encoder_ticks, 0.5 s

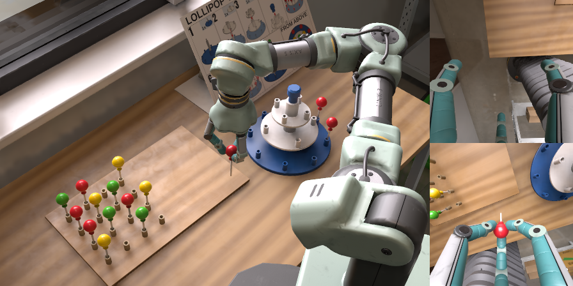R joints 86 91 -80 126 -125 115 -12, 311 -446 950, 1 0 -100, -99 -17 -1, 20, tips 0 -18 146, 15 8 146, -16 10 146. L joints 115 41 -90 113 -107 121 -58, 414 180 1103, 0 0 -100, 0 -100 0, 142, tips 0 82 147, 71 -41 147, -71 -41 147. Torso joints 339. Base. Camera 87 348 1887, 21 -64 -74, -95 -31 0
3023,3084,1132,3487,626,3353,1907,20,0,-18,146,15,8,146,-16,10,146,3362,2518,1027,3332,827,3428,1384,142,0,82,147,71,-41,147,-71,-41,147,339,0,0,2048

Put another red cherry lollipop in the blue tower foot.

3022,3322,1045,3439,644,3247,1814,5,0,-10,143,6,3,141,-6,3,141,3362,2518,1026,3330,827,3428,1383,142,0,82,147,71,-41,147,-71,-41,147,339,0,0,2048
